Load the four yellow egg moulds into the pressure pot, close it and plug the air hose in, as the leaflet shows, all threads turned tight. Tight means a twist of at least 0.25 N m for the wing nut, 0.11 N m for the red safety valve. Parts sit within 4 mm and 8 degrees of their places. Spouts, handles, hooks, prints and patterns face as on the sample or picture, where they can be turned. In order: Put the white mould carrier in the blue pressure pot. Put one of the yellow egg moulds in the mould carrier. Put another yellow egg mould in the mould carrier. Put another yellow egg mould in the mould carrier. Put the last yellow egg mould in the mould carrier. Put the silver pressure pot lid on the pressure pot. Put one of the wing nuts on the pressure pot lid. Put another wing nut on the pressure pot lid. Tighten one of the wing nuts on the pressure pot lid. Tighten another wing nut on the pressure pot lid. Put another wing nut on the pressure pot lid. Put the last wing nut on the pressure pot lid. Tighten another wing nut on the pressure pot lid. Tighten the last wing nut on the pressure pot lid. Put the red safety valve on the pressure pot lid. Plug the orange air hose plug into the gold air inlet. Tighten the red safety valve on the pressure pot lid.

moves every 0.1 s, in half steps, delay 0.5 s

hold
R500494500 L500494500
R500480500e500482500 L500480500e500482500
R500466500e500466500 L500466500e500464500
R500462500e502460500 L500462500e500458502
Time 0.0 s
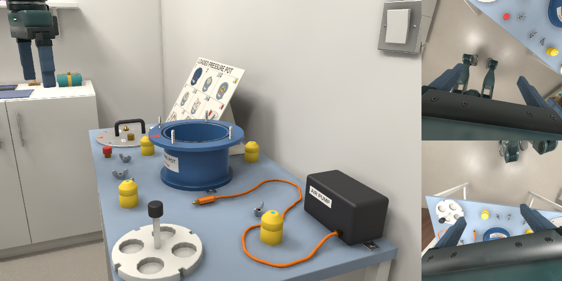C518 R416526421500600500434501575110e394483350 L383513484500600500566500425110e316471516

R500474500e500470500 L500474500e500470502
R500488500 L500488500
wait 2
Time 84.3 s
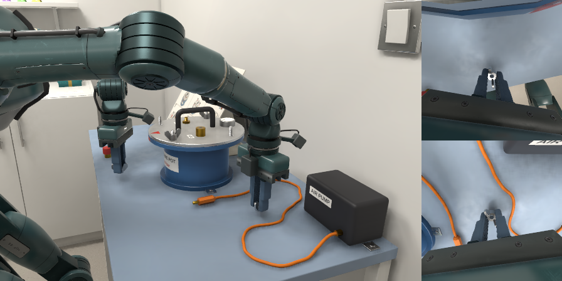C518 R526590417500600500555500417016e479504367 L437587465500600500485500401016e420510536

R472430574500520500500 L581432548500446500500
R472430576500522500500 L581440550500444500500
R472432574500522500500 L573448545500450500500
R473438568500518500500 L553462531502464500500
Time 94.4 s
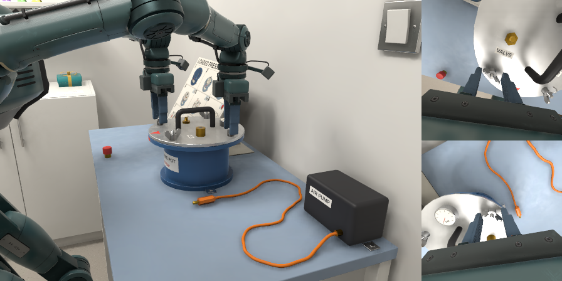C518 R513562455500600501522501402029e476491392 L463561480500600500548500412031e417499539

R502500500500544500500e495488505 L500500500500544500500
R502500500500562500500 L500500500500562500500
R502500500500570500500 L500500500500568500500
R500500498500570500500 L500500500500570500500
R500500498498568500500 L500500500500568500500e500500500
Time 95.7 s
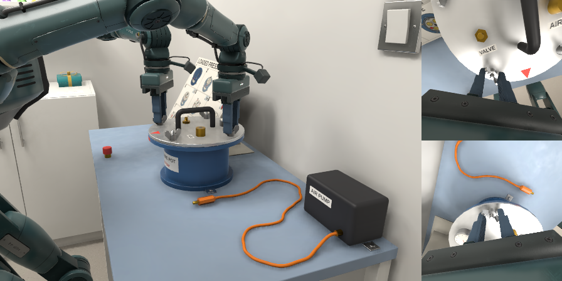C518 R513562456500600501452501412025e475488393 L464561480500600499477499403026e417500539

hold
R498500500
R498492500 L500492500
R500480500 L500480500
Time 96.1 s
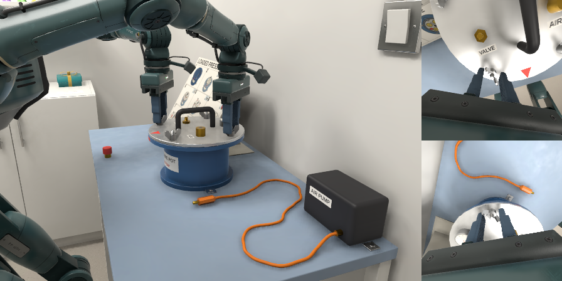C518 R513562455500600501451501413033e475488393 L464561480500600499476499403036e417500539

R500462498500498500500 L498460500502498500500
R497444494500496500500 L494444501502494500500
R493444481500486500500 L482448500500484500500
R489464463502472500540 L466472505498472500497
R486490441502456500540 L446500507500454500500
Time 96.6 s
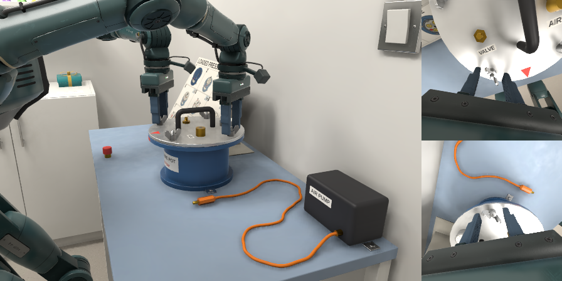C518 R513561455500600501450501413044e475487393 L464560480500600499475499403045e416499539

R479510422502440500540 L429522510500438500500e462496531
R476522408502430500536 L419534511500430500500e456498534
R473524405504426499500 L413540512498426500500e452504535
R476534410504430501500 L415540513498426502500
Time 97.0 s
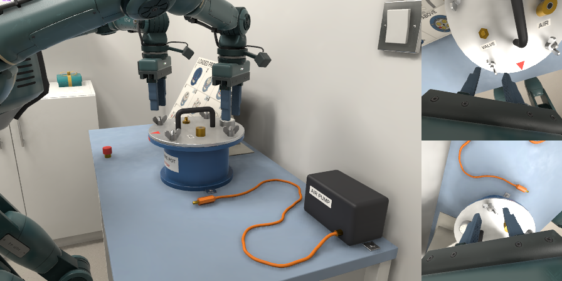C518 R512551453500600501456501410044e474482388 L461550480500600500483500401044e414495540

R479546418502438502500 L420540519498424502500
R484568438500454500500e497528444 L427546526500424502500
R489588465500472500500e505532475 L436550533500424500500
R496598486500486502500e512538498 L445552540500424500500
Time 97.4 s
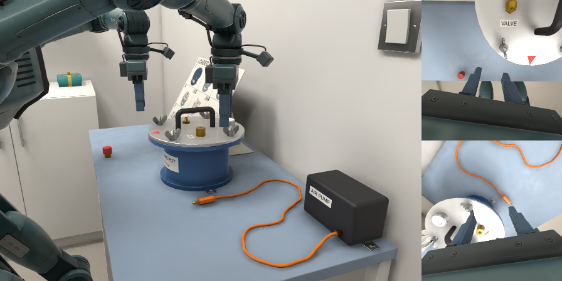C518 R507553436500600503499503400076e473482367 L446555482501600500527500404042e405495547

R499598496 L452556549500424500500
R500576500 L463558553500426500500
R500552502 L470558559500430502500
R500526502e504520499 L479548551500442502500
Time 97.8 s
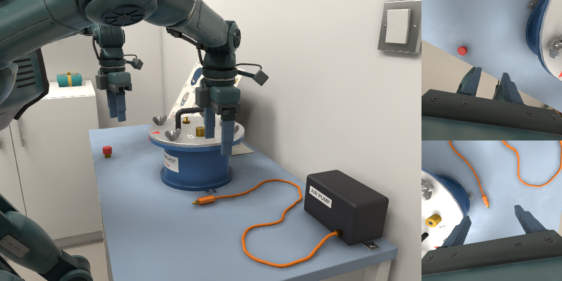C518 R503565421499600505538505407089e473488355 L430564487500600500573500431042e394499554

R500510500 L487534538500460500500
R500502500 L493518521500478500500
L497508508
hold
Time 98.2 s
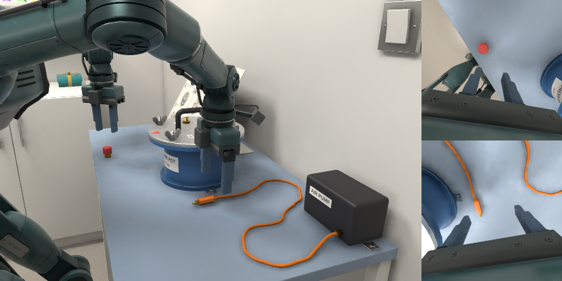C518 R503583420497600504541505409089e476496357 L421576497500600500598500479042e380507560

hold
L500500498
L500510498
L500524500500498500500
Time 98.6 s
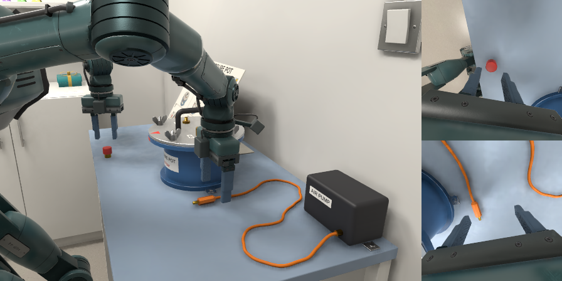C518 R503585420497600504541505409089e476498357 L418582504500600500600500504042e373509562

L498542500e514510496
L498552500
L500546500
L500532500
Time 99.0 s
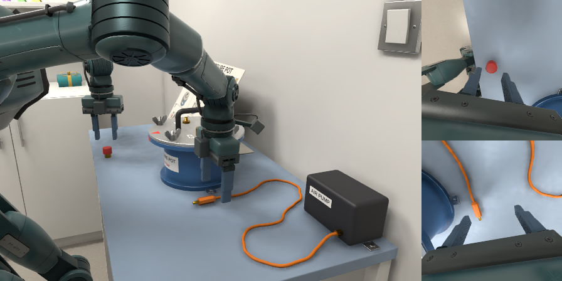C518 R503585420497600504541505409089e476498357 L418583504500600500600500504042e374510562

L500516500
hold
hold
L500500500500500500479
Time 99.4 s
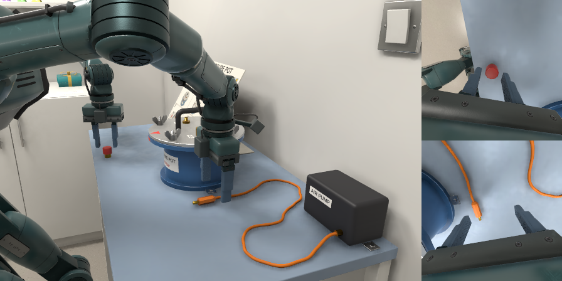C518 R503585420497600504541505409089e476498357 L418591504499600500600501505042e376513561

hold
hold
hold
hold
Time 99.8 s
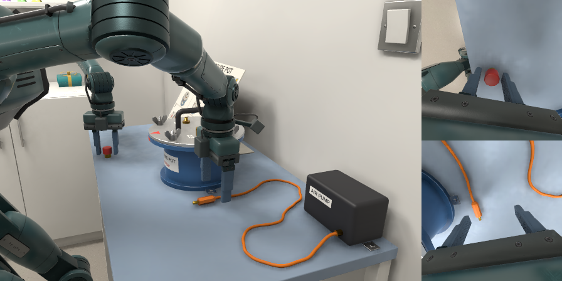C518 R503585420497600504541505409089e476498357 L418594504500600500600500505042e377514561

hold
L500500500500500500492
hold
hold
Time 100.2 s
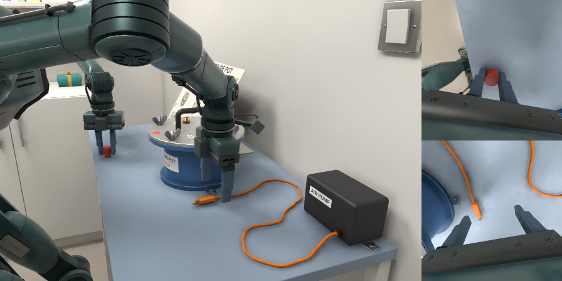C518 R503585420497600504541505409089e476498357 L418595504500600500600500505026e377514561

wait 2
L500488500500498500500
L504472499500494500500
L516450496500482498500
L527436492500466500500
L539432487500446500500
L548436483500434500500e541468490
L554440483500428500500e548466485
L554438485500428500500
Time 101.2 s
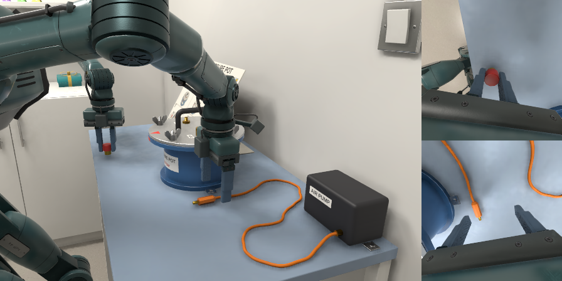C518 R503585420497600504541505409089e476498357 L419589504500600500599500511026e376512561

L552440485500428500500
L552440485500426500500
L554442483500426498500
L554440483500428498500e539464477
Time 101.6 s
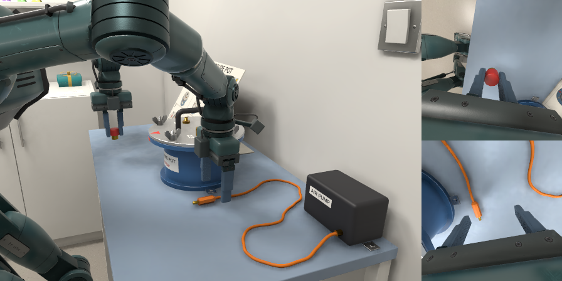C518 R503585420498600504541505409089e476498357 L429575501500600500585500552026e384505559

L552440485500428500500e537458475
L552442485500428500500
L556446482500426500500
L558454482500426500500
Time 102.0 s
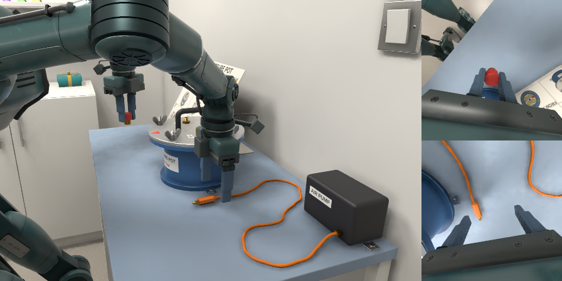C518 R503585420498600504541505409089e476498357 L438564498500600500553500585026e390501556

L562468482500426498500
L566480481500428498500
L572494478500428498500
L576504478500428500500
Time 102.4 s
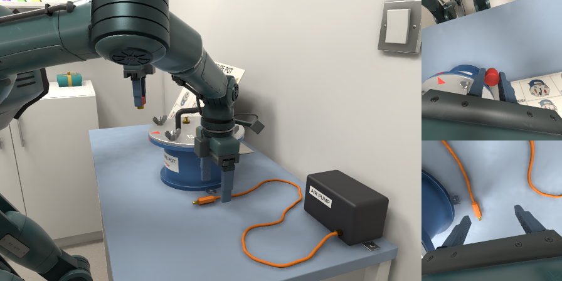C518 R503585420498600504541505409089e476497357 L451551494500600500497500600026e400492549

L576510478500428500500e552494449
L572510478500432500500e546494449
L554508483502448498500
L535506489500466498500
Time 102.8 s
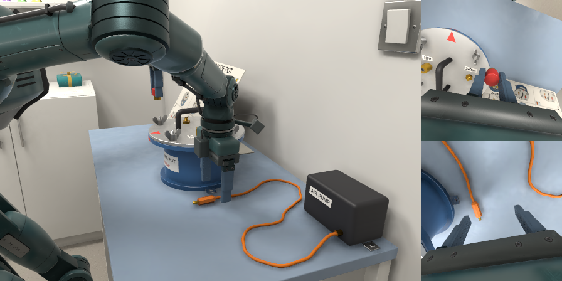C518 R503585420498600504541505409089e476497357 L464546489500600500447500585026e410489541

R500500500 L518502496500482498500
hold
L500500500
hold
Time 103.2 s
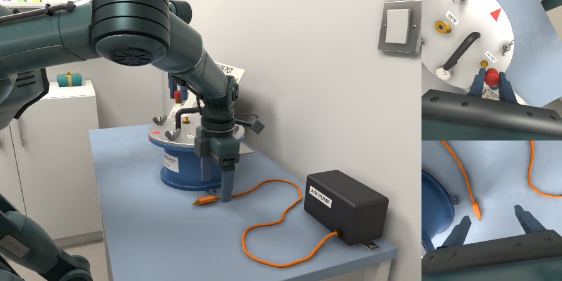C518 R503585420498600504541505409089e476497357 L479548485499600500415499552026e420488531

R500502500 L500502500
R498512500 L500510500
R494526503502502500500 L500520500
R491544507 L500530500
R489552512 L500534500
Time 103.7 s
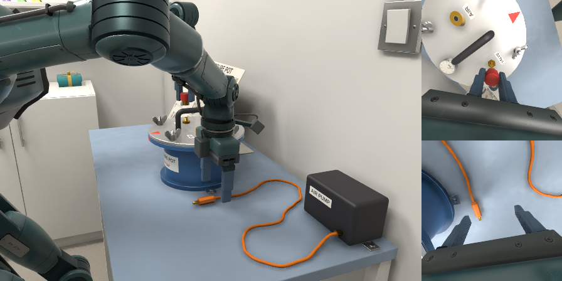C518 R503585420497600504541505409089e476497357 L481548484500600500411500545026e421488530

R493548511 L500532500
R497534506500500500460 L500526500
R500518500500500500460 L500520500
R500506498500500498460 L500516500
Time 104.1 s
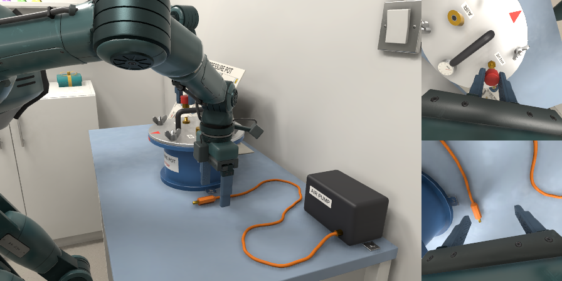C518 R502590421498600505540506409089e477500358 L481552484500600500411500546026e422490530

R500500500500500498460 L500510500
R500498500500500500460 L500504500498500500500
R500500500500500502460
R500500500500500500460
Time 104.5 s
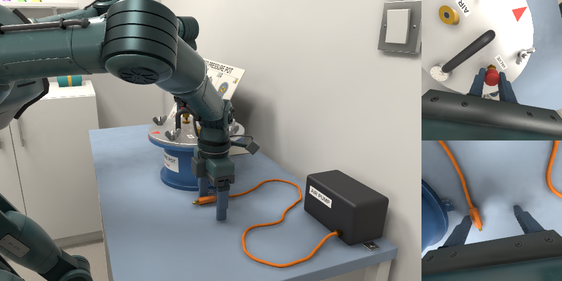C518 R501598422498600505540505409077e478504361 L481558484500600500411500545026e422493530

R500500500500500500460
hold
hold
hold
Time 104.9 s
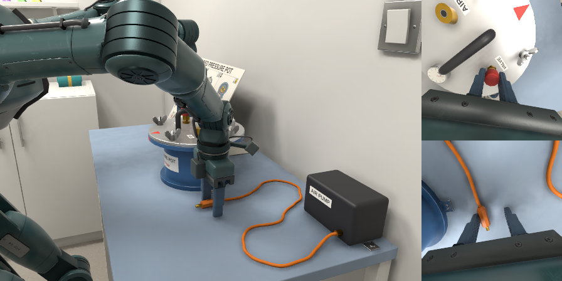C518 R501598422498600505540505409045e478504361 L481559484500600500411500545026e422493530

hold
L500502498500546500500
L500502498500592500500
L500502498500614500500
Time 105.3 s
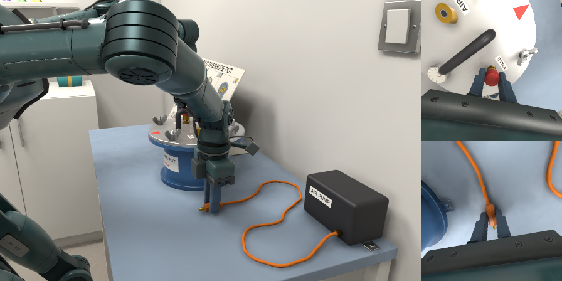C518 R501598422498600505540505409017e478504360 L481559484500600500411500545026e422493530

L500502500500616500500
L500502500500616502500
L500502500500618502500
L500502500502616500500
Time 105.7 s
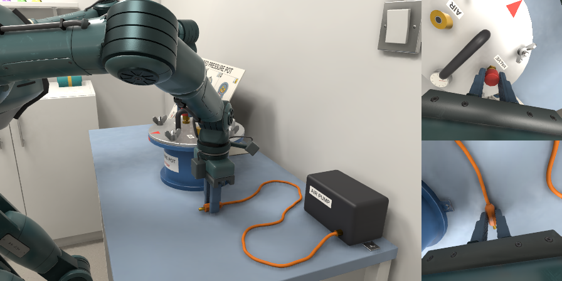C518 R501598422498600505540505409017e478504360 L481559484500600500429500570026e422494531

L500502500502614500500
L500502500502614502500e502502498
L500502500502616500500
L500502500502616500500
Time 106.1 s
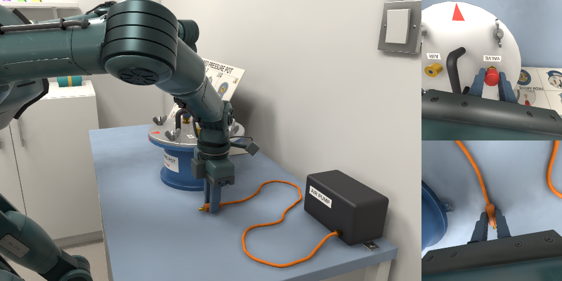C518 R501598422498600505540505409017e478504360 L481559484500600499503501600026e422497531

L500502500502614500500
L500502500502616500500
L500502500502616500500
L500502500502614500500
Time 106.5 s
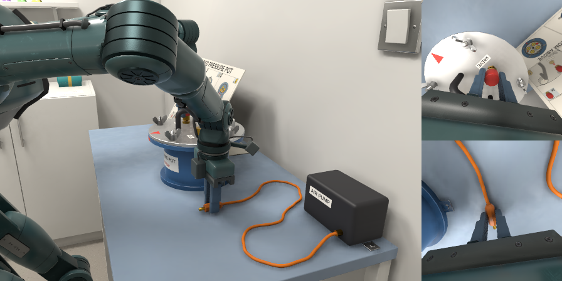C518 R501598422498600505540505409017e478504360 L481559484500600499576500565026e423499532

L500502500502614500500
L500502500502616500500
L500502500502616500500
L500502500502616500500
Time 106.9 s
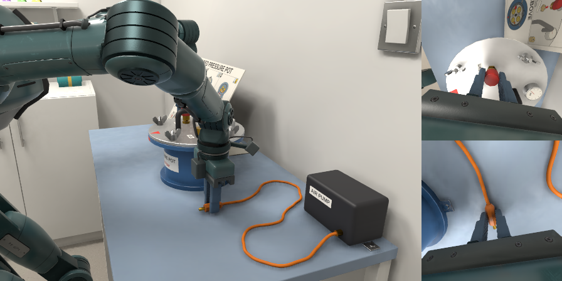C518 R501598422498600505540505409017e478504360 L481559484500600500599500489026e423501532

L500502500500614500500
L500502500500614500500e500498500
L500502498502612500500
L500502498502594500500
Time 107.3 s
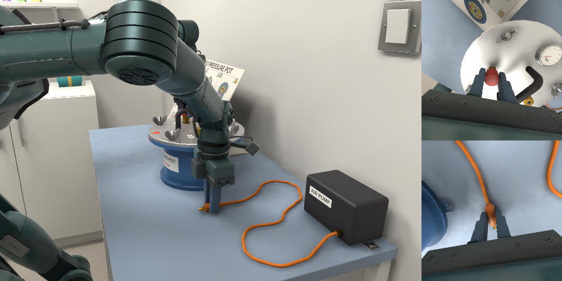C518 R501598422498600505540505409017e478504360 L481559484500600500567500426026e423502532

L500502500502568500510
L500502500502538500500
hold
L500500500500502500500
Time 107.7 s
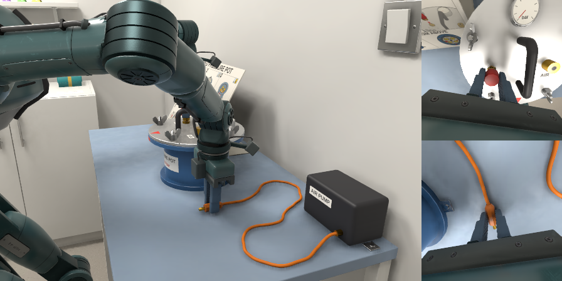C518 R501598422498600505540505409017e478504360 L481559484501600499482500402026e423503533

L500500500500492500500
L500500500500450500500
L500500500500404500500
L500500500500380500500
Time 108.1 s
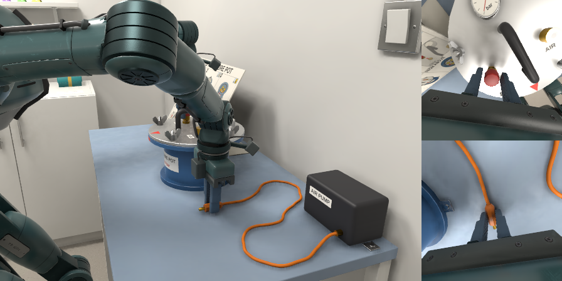C518 R501598422498600505540505409017e478504360 L481559484501600500452500412036e423504533

L500500500500376498500
L500500500500378498500
L500500500498376498500e498488500
L500500500498376498500
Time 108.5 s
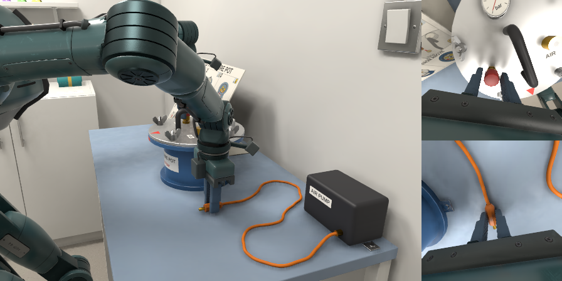C518 R501598422498600505540505409017e478504360 L481559484501600500484500401036e423504532

L500500500500376500500
L500500500498376500500
L500498500498376500500
L500500500500376498500
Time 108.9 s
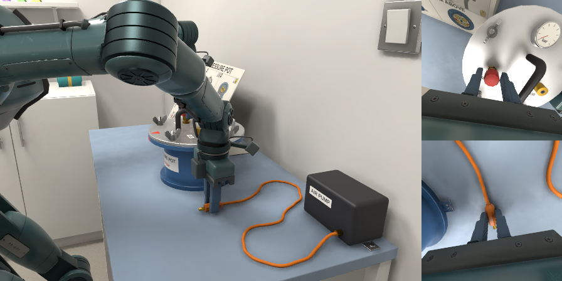C518 R501598422498600505540505409017e478504360 L481559484501600500566500425036e423502532

L500500500500374498500e500488498
L500500500500376500500
L500500500498374500500
L500500500500374500500
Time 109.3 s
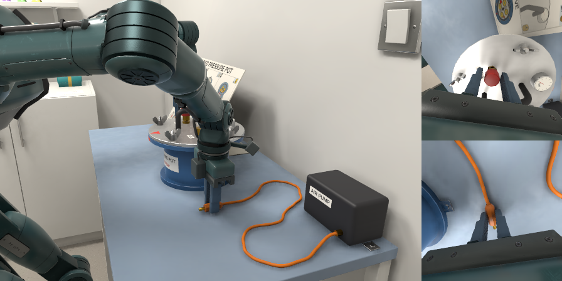C518 R501598422498600505540505409017e478504360 L481559484500600500600500503036e423501532

L500500500500376498500e498484498
L500500500500378498500
L500500500498376500500
L500500500498376500500
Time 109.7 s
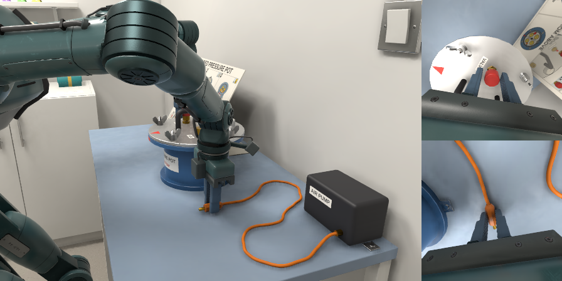C518 R501598422498600505540505409017e478504360 L481559484500600500560500580036e423499532

L500500500500376500500
L500500498500376500500e499482494
L500500498500376500500
L500500500500376500500
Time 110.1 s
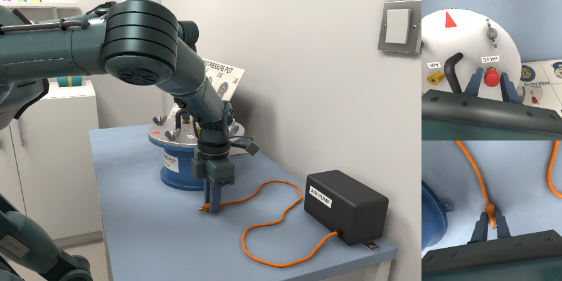C518 R501598422498600505540505409017e478504360 L481559484500600500487500599036e422497531

L500500502500376500500
L502498500500376498500
L500500500500384498484
L500500500498426500500
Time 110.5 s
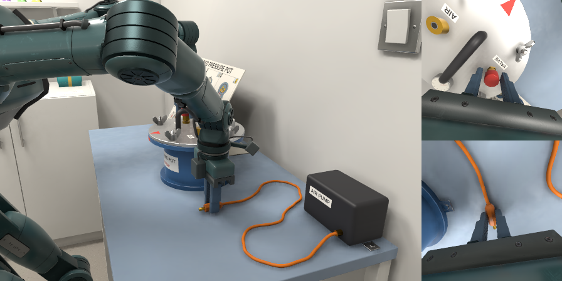C518 R501598422498600505540505409017e478504360 L481559484500600500409500542036e422493530

L500500500498472500500
hold
L498500500500500500500
L498500500500500500491
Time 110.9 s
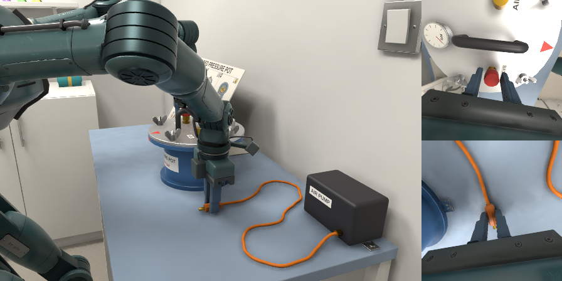C518 R501598422498600505540505409017e478504360 L481559484501600500410501457031e422491529

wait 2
L500500500500548500500e500500500
L498500500500596500500
L498500500502618500500
L500500500502620502500
L500500500502620502500
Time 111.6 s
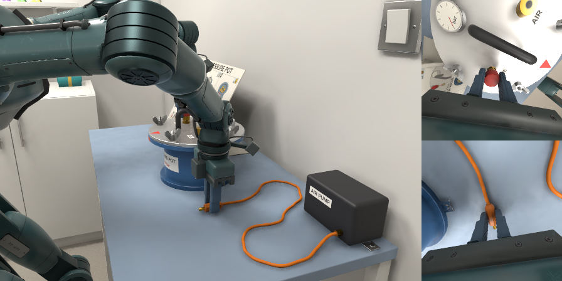C518 R501598422498600505540505409017e478504360 L481559484501600499416500446026e422490529

L500500500502618500500
L500500500502620500500
L500500500502620502500
L500500500502620502500
